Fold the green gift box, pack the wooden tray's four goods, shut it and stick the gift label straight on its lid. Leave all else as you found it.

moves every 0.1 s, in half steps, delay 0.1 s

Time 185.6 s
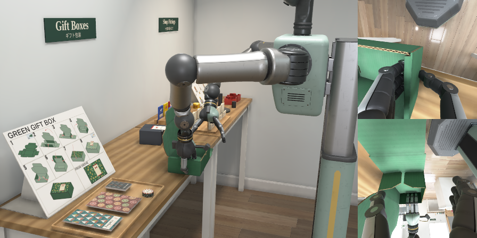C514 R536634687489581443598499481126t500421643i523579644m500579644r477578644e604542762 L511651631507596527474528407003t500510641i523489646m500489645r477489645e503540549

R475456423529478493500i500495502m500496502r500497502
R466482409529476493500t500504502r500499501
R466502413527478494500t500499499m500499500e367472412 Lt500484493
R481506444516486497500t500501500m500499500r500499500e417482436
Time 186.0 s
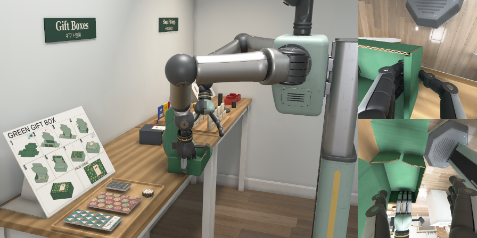C514 R531627671502592461600497498126t500425645i523574646m500575646r477575646e582533752 L511651631507596527474528407003t500509641i523489646m500489645r477489645e503540549

R496502482506496499500t500507502i500496502m500495502r500494502
Rt500500501i500501500m500500501r500499500 L506512503500500500500
Rt500499500i500501500
Rr500502500
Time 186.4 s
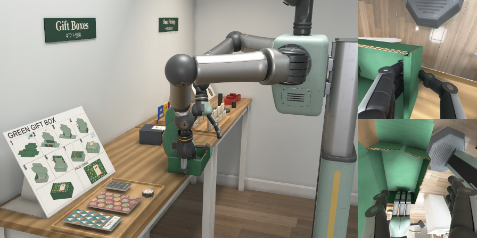C514 R530627666505594466600495501126t500426646i523573647m500573647r477572647e571530744 L511651631507596528474528408003t500509641i523489646m500488645r477488645e503540548

Rr500501500
R500500502
R502500502
hold
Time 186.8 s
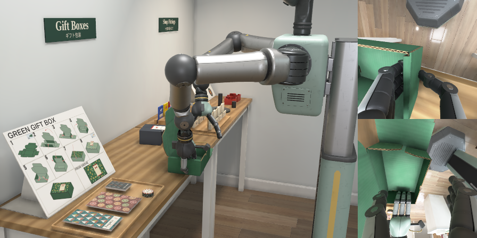C514 R529627666505594465600496501126t500425645i523574647m500575647r477574647e571530744 L511651631507596528474529408003t500509641i523489646m500488645r477488645e503540548

hold
hold
R491500471
R481500440500498500500
R475500425498496498500
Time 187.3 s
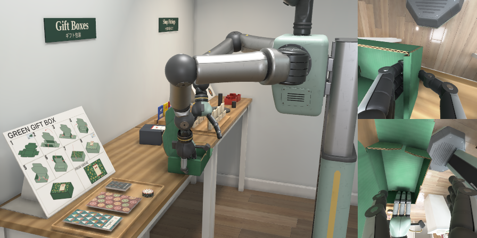C514 R529627664505594465600496501126t500425645i523574647m500575647r477574647e570531742 L511651631507596528474528408003t500509641i523489646m500488645r477488645e503540548

R473502425498496498500
R474508429498496498500
R474512431
R470520435498498498500e457516438
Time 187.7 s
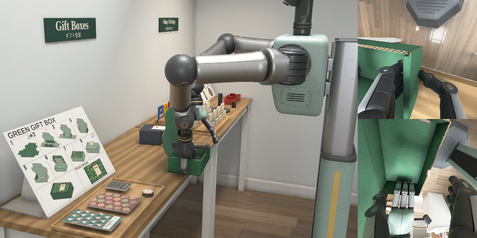C514 R523628648507593465600494504126t500425645i523574647m500575647r477574647e558533730 L511651631507596528474529408003t500509641i523489646m500488645r477488645e503540548

R469528443e461516440
R481526468500498500500
R495522490
R504520502
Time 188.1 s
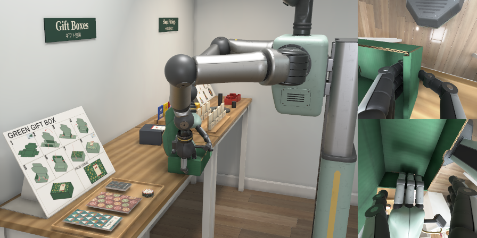C514 R517634636509593465600492506126t500425645i523574647m500575647r477574647e551536718 L511651631507596528474529408003t500509641i523489646m500488645r477488645e503540548

R502518504
hold
R504508504
hold
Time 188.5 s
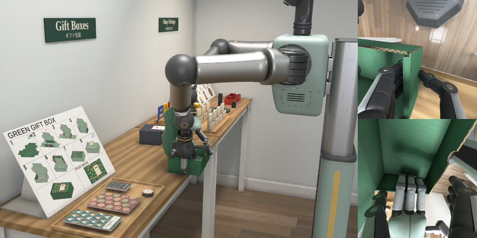C514 R517636636508593464600494506126t500424645i523574647m500575647r477574647e551538718 L511651631507596528474529408003t500509641i523489646m500488645r477488645e503540548

hold
R501514506
R503522506 Lt500488495i500510496m500508497r500508497
R503528508 L506514501t500489496i500509497m500507498r500507498
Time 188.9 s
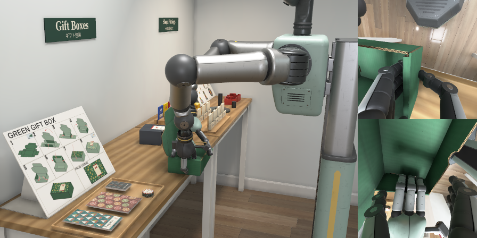C514 R517637636507593464600495507126t500423644i523574647m500575647r477574647e551539718 L511651631507596528474529408003t500509641i523489646m500488645r477488645e503540548

R503532512t500503501 Lt500490497i500508497m500506498
Rt500505502 Lt500491498r500507498
Lt500492498
Rt500508504 L506514503t500493498i500508497m500506498r500506498
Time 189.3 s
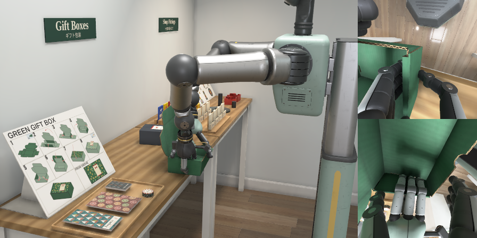C514 R517639636504593463600499508126t500420643i523574647m500575647r477574647e551540719 L511651631507596528475529408004t500509641i523488646m500487646r477487646e503540548

Rt500508504
Rt500509504
Rt500510504
Rt500511505 Lt500491497i500509497m500507498r500508498
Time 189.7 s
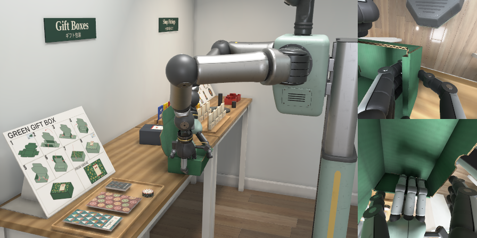C514 R517639636504593463600499508126t500421643i523574647m500575647r477574647e551540719 L511651631507596528475529408004t500508641i523488646m500487646r477487646e503540548

R503508510 Lt500486493i500512495m500510496r500511496
R503496508503502486500t500511505 Lt500485493i500513495m500511496
R503488508505500494500t500511505 Lr500511495
R505484507504498502500t500510504
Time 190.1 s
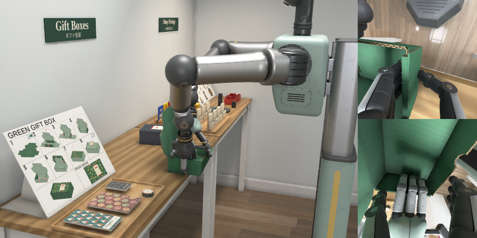C514 R516638636505593464600498509126t500424645i523574647m500575647r477574647e551539719 L511651631507596528474529408003t500508640i523488646m500487646r477487646e503541548

R503492508503496510500
R499502510505492516500t500499499
R501510512505490516500t500494497
R499512512503490514500t500493497
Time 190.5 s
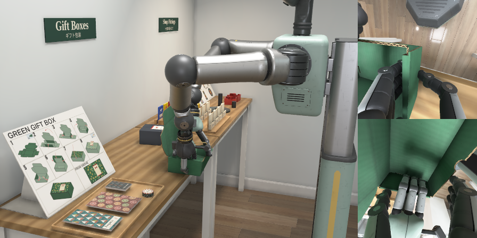C514 R516637638498594467599507514126t500431648i523576646m500575647r477574647e552537720 L511651631507596528474529408003t500508640i523487646m500487646r477488645e503540548

R499514510501494508500
R501516506t500497499i500496502
R501518506i500495502
R501516506i500494503
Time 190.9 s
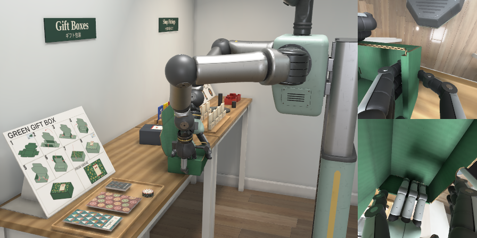C514 R516640639495595468598511517126t500425645i523578645m500575647r477574647e552538721 L511651631507596528475529408003t500508640i523487646m500487646r477488645e503540548

R501512506i500493503
Ri500493503
Ri500492503
hold
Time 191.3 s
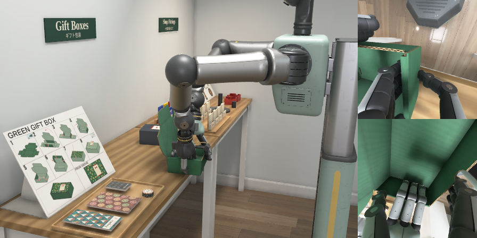C514 R517641640494595468598512517126t500423645i523576646m500575647r477574647e553539722 L511651631507596528475529408003t500508640i523487646m500487646r477488645e503541548

Ri500492503
hold
Rt500502501i500493503 Lt500487494m500510496r500509496
R500512502 Lt500489495i500513495m500509496r500508497
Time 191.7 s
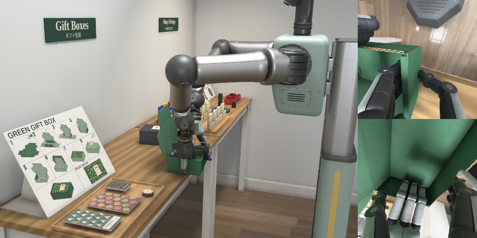C514 R517641640494595468598512517126t500423644i523574646m500575647r477574647e553539722 L511651631507596528475529408003t500508640i523487646m500487646r477488645e503541548

R500516502 Lt500490497i500512496m500508497r500507498
R500522504t500503501 Lt500491497i500511496
R500524504 L506514501t500492498m500507498r500507498
R500528504t500505502 Lr500506498
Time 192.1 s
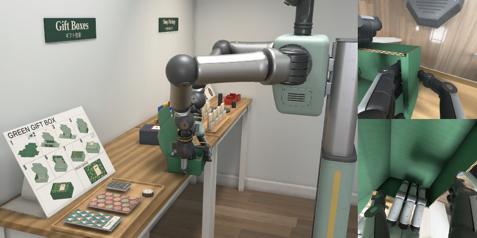C514 R517642640492594467598514517126t500421644i523573647m500575647r477574647e553540723 L511651631507596528475529408003t500508640i523487647m500487646r477488646e503541548

R498528504 Lt500493498i500510497
Rt500509504
Rt500511505i500496502 Li500510496
R500520500t500513505 L506514499
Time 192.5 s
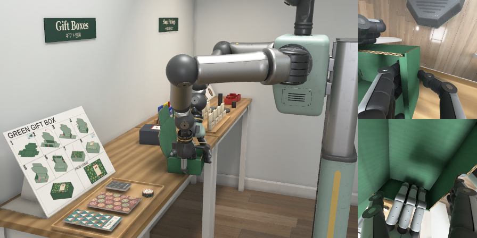C514 R517644641490594467597516516126t500419642i523573647m500575647r477574647e554541724 L511651632507596528475529408003t500508640i523486647m500487646r477488646e503541549

Rt500512505
Rt500513505i500496502
Rt500514506
R502514500t500515506
R504504498t500516506i500495502
R506490499t500517507
